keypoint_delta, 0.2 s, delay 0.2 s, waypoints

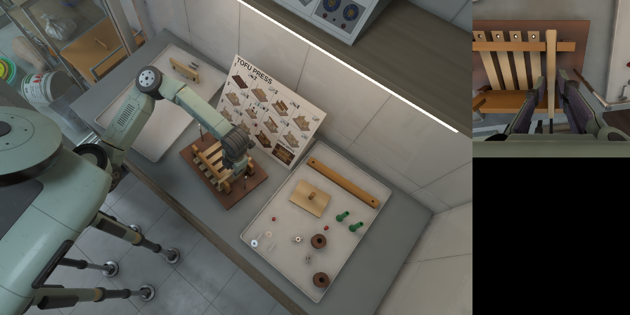R 2 1095 417, 0 100 0, 64 0 -77, 22. Base. Camera 1212, 1 92 39, 100 -1 0

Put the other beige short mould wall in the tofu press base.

R475456556499500511502500484 B500501500
